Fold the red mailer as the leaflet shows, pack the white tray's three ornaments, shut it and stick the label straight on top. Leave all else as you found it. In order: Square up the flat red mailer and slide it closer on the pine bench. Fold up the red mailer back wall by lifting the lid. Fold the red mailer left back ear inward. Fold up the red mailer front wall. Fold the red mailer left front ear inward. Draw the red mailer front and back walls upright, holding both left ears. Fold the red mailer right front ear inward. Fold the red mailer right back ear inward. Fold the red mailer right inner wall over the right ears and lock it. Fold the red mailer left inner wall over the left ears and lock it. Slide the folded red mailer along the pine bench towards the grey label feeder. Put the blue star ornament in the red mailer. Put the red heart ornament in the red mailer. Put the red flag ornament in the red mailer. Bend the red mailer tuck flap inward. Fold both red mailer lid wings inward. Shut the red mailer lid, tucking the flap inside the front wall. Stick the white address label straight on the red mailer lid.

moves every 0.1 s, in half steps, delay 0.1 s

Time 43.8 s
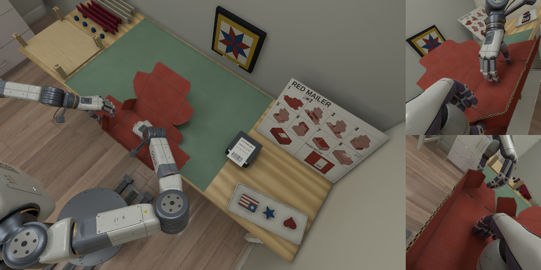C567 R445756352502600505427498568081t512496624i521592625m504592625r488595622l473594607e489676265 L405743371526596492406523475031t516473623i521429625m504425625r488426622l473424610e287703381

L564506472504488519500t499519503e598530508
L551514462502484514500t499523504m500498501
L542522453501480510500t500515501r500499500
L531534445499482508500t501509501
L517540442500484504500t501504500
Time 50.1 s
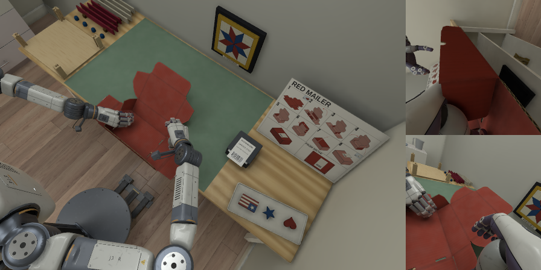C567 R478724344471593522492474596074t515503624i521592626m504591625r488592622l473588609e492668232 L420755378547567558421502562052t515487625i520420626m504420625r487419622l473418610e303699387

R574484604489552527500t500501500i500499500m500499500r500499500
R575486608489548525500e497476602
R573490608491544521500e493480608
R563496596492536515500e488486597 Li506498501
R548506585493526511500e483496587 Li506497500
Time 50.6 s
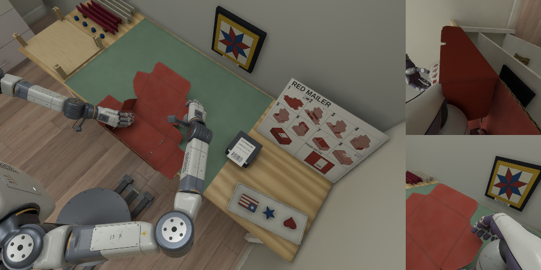C567 R494719367461588529535485592070t515505624i521590625m504590625r488590622l473588609e492663253 L420755379547567558421502562052t515487625i521420626m504420625r487419622l473418610e303699387

R528520568495516505500
R511532560496510501500
R481528554 Li506498501
R457514551 L498526504
R449498540500500500500 Lt500499499
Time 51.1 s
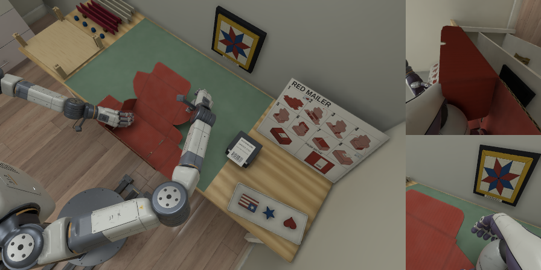C567 R499722383460587531548491587070t515505624i521589625m504589625r488590622l473588609e488664270 L420755379547567558421502562052t515487625i521420625m504420625r487419622l473418610e303699387

R453488522
R459464489502498502500e504450480
R457440460503496504500
R455426440505496505500 Li506497500
R450430431
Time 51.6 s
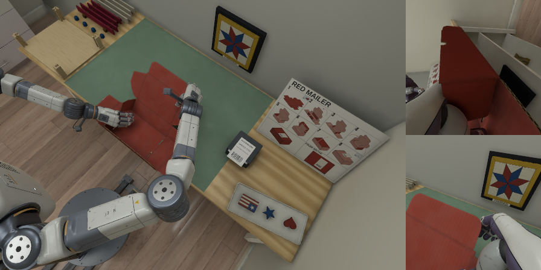C567 R488716385459586531548491587070t515505624i521590625m504589625r488590622l473588609e488655270 L420755379547567558421503562051t515486624i521420625m504420625r487419622l473418610e303700387

R448440429506496503500 Lt500501501
R443452424506496503500e505456414 Lt500500501i503504501m500506500r500506500l500504500
R439462420508498503500e506480404 Lt500494500i500502500m500502499l500505500
R436470415510500501500e507506398 Lt501480497i500510500m500504499
R432480413514500498500e507530392 Lt502468492i500516498m500505498
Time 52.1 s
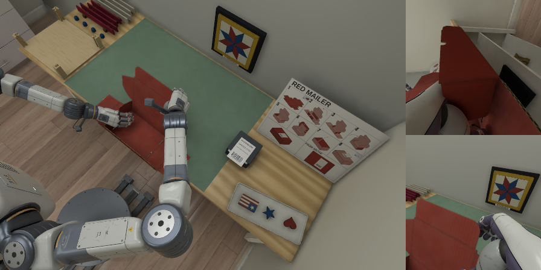C567 R474701367457583535546487588070t515505624i521590625m504589625r488590622l473588609e489643250 L420755378547567557421502562048t515486624i520421625m504423625r487423622l473421610e303700387

R434488417515500496500e505544398 Lt503469490i501518497m500507498
R454496446510500497500e500530436 Lt502476491i501520496m500509498r500501500l500502500
Lt501486495i502520496m500509499r500507500l500508500
Li502516497m500508500r500509500l500509500
Ri500499500 Lt500495499i501514497m500507500r500509500l500509500
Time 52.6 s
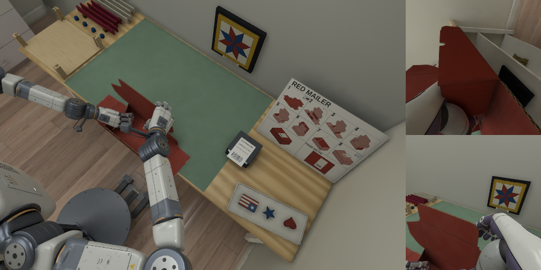C567 R462698351459580543546477586070t515505624i521590625m504589625r488590622l473588609e490649231 L421756378546568557421501562001t518450615i519435623m504433623r488427622l473425610e304699387

Lt501493498i501515496m500507499r500507500l500507500
Lt501492497i501516496r500505500l500505500
Li501516495m500505499r500504500l500504500
Lt501490496i501517495m500505499r500504500l500503500
Li501518495l500503500
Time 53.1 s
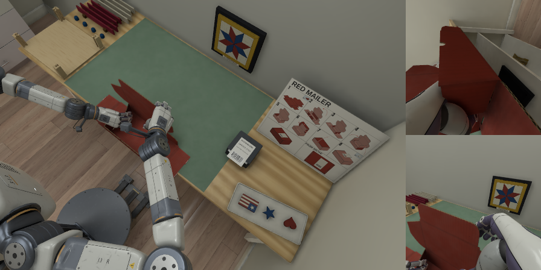C567 R462698351459581543546478586070t515505624i521589625m504589625r488590622l473588609e490649231 L421755378546567558421501562000t518449616i519436624m504440623r488438622l472436610e304699387

R501504506 Lm501506498r500503500
R501504508 Lt501489495i501519494l500503500
Lt501488494m501507498r500502500
hold
hold
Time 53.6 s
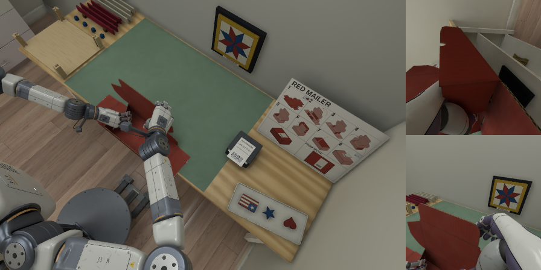C567 R462698352459581543546478586069t515505624i521589625m504589625r488590622l473588609e490649232 L421755378546567558422501562000t518449617i519437625m505441624r488442622l472440610e304699387

R519506506 Lt501487493i501520493m500507497r500502500l500501500
R537510507498498502500e500502496
R555514493500494500500e498510482
R563516478500488498500e499528462
R564516468502486496500t500506500i500494500m500495500r500494500l499498500e498544451
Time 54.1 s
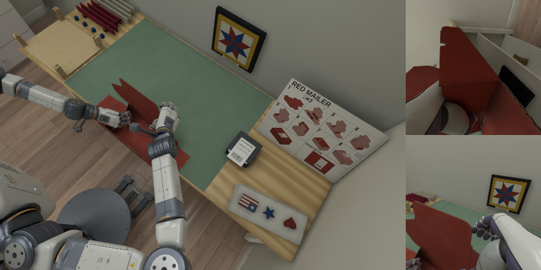C567 R469700351458581542544478587069t515505624i521589625m504589625r488590622l473588609e490649231 L421755378547567558422501562000t518449617i519438625m504441624r487444622l472442610e304699387

R550516468501488494500r500490500l499498500
R530520471500492488500t500506500i500494500m500495500r500495500l499498500
R506524468497496475500t500505500i500495500m500495500r500495500l499502499
R487528460496498465500t500504500i500496500m500495500l499503498
R474532452497500457500i500498500m500499500r500497500l499500498
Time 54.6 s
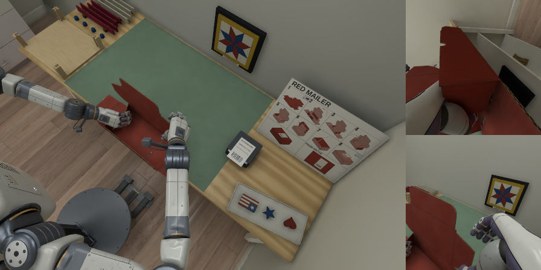C567 R477704342464585539535474590055t515512624i521581625m504583625r488582622l473582611e489656222 L421755378547567558422501562000t518449617i519438625m504441624r487444622l472442610e304699387

R467536445496502455500t500511499i500494500m500498500
R463540445496502455500t500504500i500498500
R460548447494498467500t500510499i500494500m500496500l500500499
R455558454494492481500t500495500i500502500m500499500
R446576461493484495500
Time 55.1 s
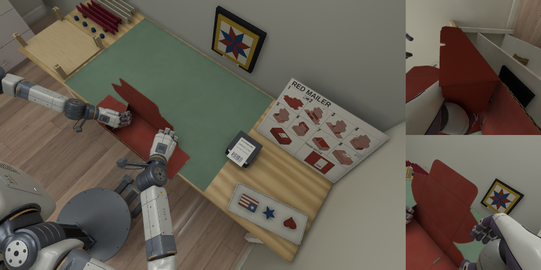C567 R470713328493593536526467591041t515521624i521576625m504579625r488580622l472582609e486661211 L421755378547567558422501562000t518449617i519438625m504441624r487444622l472442610e304699387

R437590470492478503500t500493501i500504500
R440596480491480507500
R451594490493486505500
R466598498494492499500
R481596506497496496500
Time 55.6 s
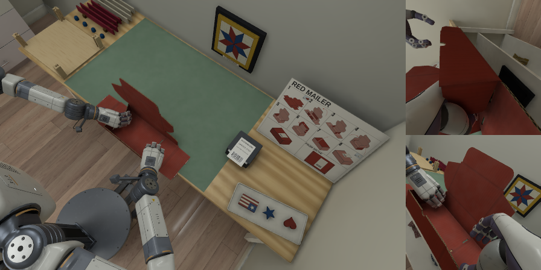C567 R457734322487595530513472595050t515514625i521579625m504579625r488580622l473582609e486666211 L421755378547567558422501562000t518449617i519438625m504441624r487444622l472442610e304699387

R508570529495492495500
R532532554492484499500
R536504569492476499500
R520498569492474499500
R497500572490472499500
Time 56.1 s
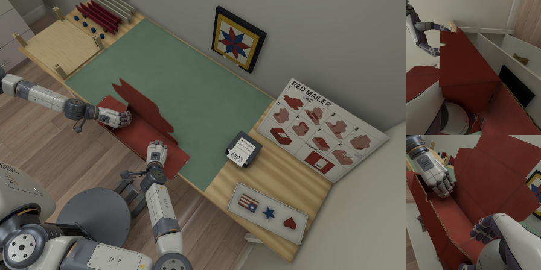C567 R459745330486596523501477597051t516513625i521579625m504579625r488580622l473582609e490667225 L421755378547567558422501562000t518449617i519438625m504441624r487444622l472442610e304699387

R478500578486470500500
R463500574484472496500t498503499
R450502562485476492500
R432504542489482491500e480472592
R424506527493484489500t500503500e489502559
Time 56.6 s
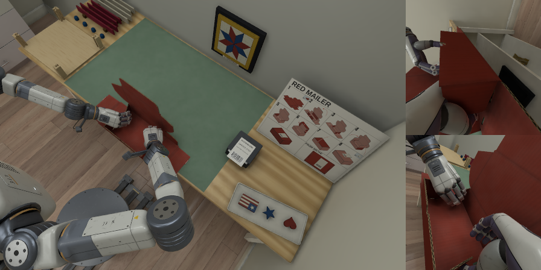C567 R452745345485598510480487597051t514513624i521579625m504579625r488580622l473582609e490649256 L421755378547567558422501562000t518449617i519438625m504441624r487444622l472442610e304699387

R423506506499488494500e499526524
R439502490t502503500e507534495
R496484481506516503500e520540436
R561464479510538503500t502501500e524538392
R603460479511552505500t502499501e520532371
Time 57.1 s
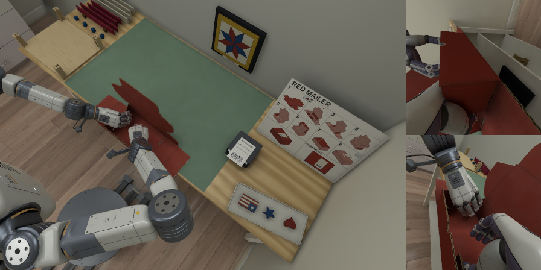C567 R441743344488599510479488597047t514517624i521579625m504579625r488580622l473582609e490653261 L421755378547567558422501562000t518449617i519438625m504441624r487444622l472442610e304699387

R612466476511552509500
R614480474504550517500t500498500e501522393
R615492470499546524500e496516407
R613498470494542530500e493508429
R596500476494536530500e492506451
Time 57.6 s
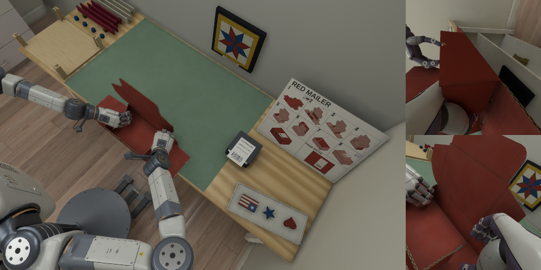C567 R467737337483596520521484596050t515515624i521579625m504579625r488580622l473582609e492659234 L421755378547567558422501562000t518449617i519438625m504441624r487444622l472442610e304699387

R562500488496522520500e495502473
R526500499497510510500e498504488
hold
hold
hold
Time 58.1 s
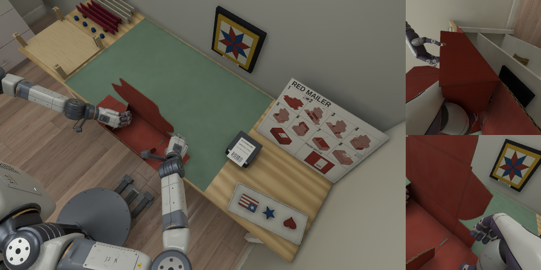C567 R477736334474594521535489593050t515514624i521579625m504579625r488580622l473582609e491660227 L421755378547567558422501562000t518449617i519438625m504441624r487444622l472442610e304699387

R513504512498506502500
R526506521495514505500e503516510
R538514537495520507500e506516533
R536524547495518507500e508516547
R523534543496512501500
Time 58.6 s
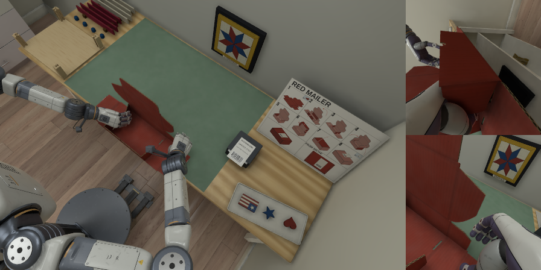C567 R481737337473594521542492590050t515514624i521579625m504579625r488580622l473582609e491662229 L421755378547567558421501562000t518449617i519438625m504441624r487444622l472442610e304700387

R503544527494506497500
R487544510495502495500
R478538499497500496500
R465524477500494496500
R451510456502490496500
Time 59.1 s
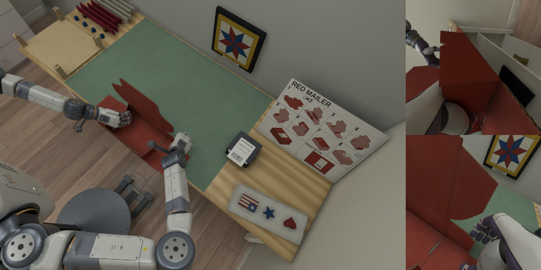C567 R481746341475595519546495588050t515514624i521579625m504579625r488580622l473582609e492666237 L421755378547567558421501562000t518449617i519438625m504441624r487444622l472442610e304699387

R441500454502488496500
R433500471502486498500
R432502496502486498500
R432504514504486499500i501497500e502514514
R435504536511488495500e502528534
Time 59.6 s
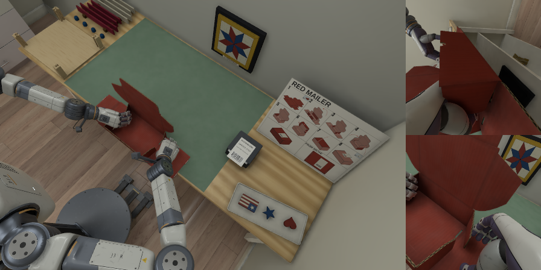C567 R467746334476595519537491592051t515514624i521581625m504579625r488580622l473582609e491670230 L421755378547567558422501562000t518449617i519438625m504441624r487444622l472442610e304699387

R439508553519490494500i501497500e501542536
R454512565527494493500
R470514563531496494500
R487514553527500493500
R499508538519500492500i500501500
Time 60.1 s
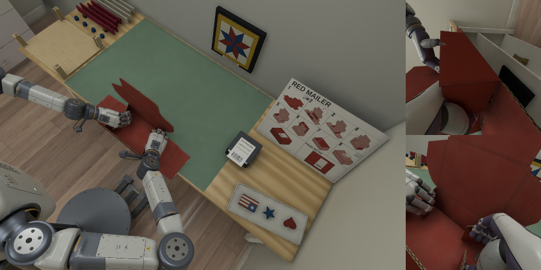C567 R456748346479591534531473591049t515514624i522577625m504579625r488580622l473582609e491681237 L421755378547567558422501562000t518449617i519438625m504441624r487444622l472442610e304699387

R507488509499496490500i499502500
R515462480479490489500
R516438468462486481500
R514432466457484474500
R512444467463482471500
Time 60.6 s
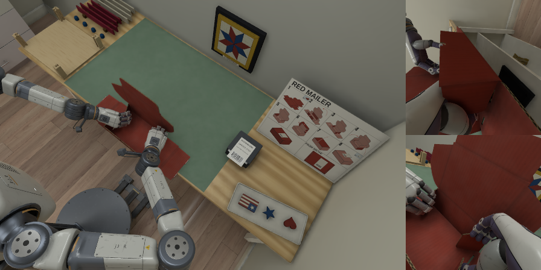C567 R458741344487596525523478595050t515514624i521579625m504579625r488580622l473582609e492675238 L421755378546567558421501562000t518449617i519438625m504441624r487444622l472442610e304699387

R515466462475480475500e499430496
R533486444487468476500e496450449
R550494426495454475500t500505500i500495500m500495500r500495500l500495500
R555496418501446476500e483478395
R546502423503448476500m500495500r500495500l500495500e478498401
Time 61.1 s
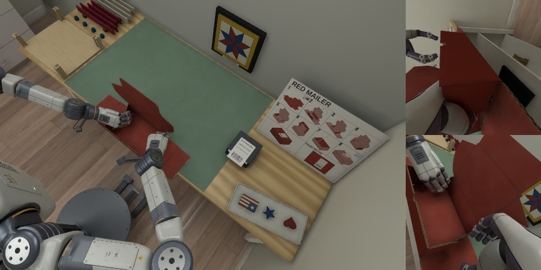C567 R465734330504599511494490599046t515516624i521577625m504577625r488577622l473579609e492659232 L421755378547567558422501562000t518449617i519438625m504441624r487444622l472442610e304699387

R536506434505448478500t500504500m500499500
R530512441505448478500t500500501m500499500
R525518445505446476500t500504500i500497500m500499500e478526431
R519528442507444475500t501512498i500493499m500496499e476536433
R510540439511446473500t500501500i500499500m500499500e474538434
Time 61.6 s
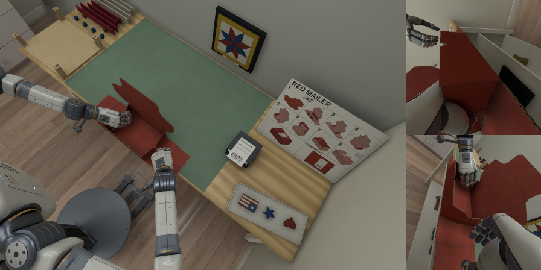C567 R473736315516597520453490588037t515521624i521573625m504574625r488574622l473576609e486660212 L421755378547567558422501562000t518449617i519438625m504441624r487444622l472442610e304700387

R496550437518450470500t500497500
R485554444520460470500
R481548455519472476500
R482540468518482482500
R485536476518488486500
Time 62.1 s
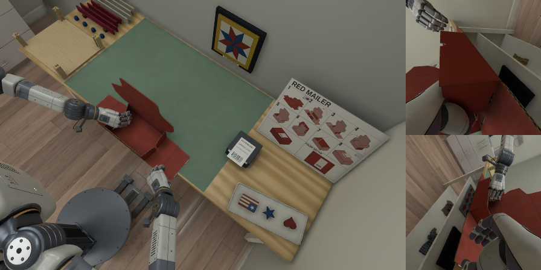C567 R472747302527588540426493566037t515520624i521573625m504573625r488574622l473576609e479667198 L421755378547567558422501562000t518449617i519438625m504441624r487444622l472442610e304700387

R483536476518488488500e488500482
R487532478516490488500e494498487
R494522487
hold
hold
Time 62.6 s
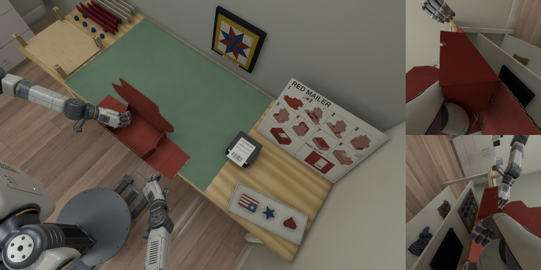C567 R469753297531580552421492560038t515520624i521573625m504573625r488574622l473576609e476668193 L421755378547567558421501562000t518449617i519438625m504441624r487444622l472442610e304699387

hold
hold
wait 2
R500500502
hold
hold
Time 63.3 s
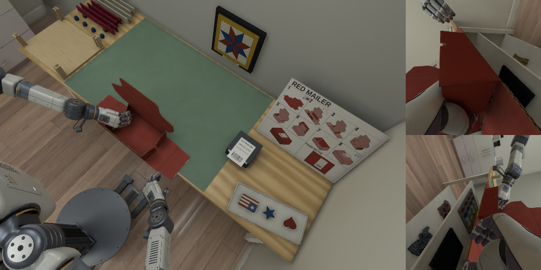C567 R469753297531580552420492560038t515520624i521573625m504573625r488574622l473576609e476668193 L421755378547567558422501562000t518449617i519438625m504441624r487444622l472442610e304699387

hold
R501502504
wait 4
Re500498500
Re500498500
Re500498500
Re500500500
Re500500500
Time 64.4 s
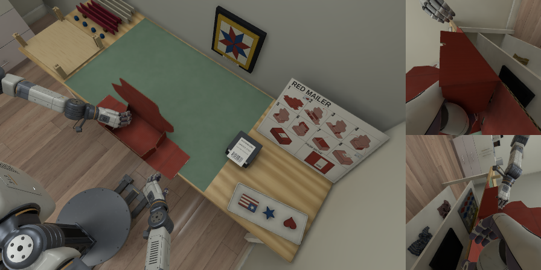C567 R469753297531580552420492560038t515520624i521573625m504573625r488574622l473576609e476668193 L421755378547567558421501562000t518449617i519438625m504441624r487444622l472442610e304699387

Re500500500
Re500500500
Re500500500
Re500500500
Re500500500
Re500500500
Re500500500
Re500500500
Re500500500
Re500500500
Re500500500
Re500500500
Re500500500
Re500500500
Re500500500
Re500500500
R501506504e502500502
R502542500503496494500e515504524
R504584497503492488500e496566503 Le494508497
R507608493504492486500e477604489
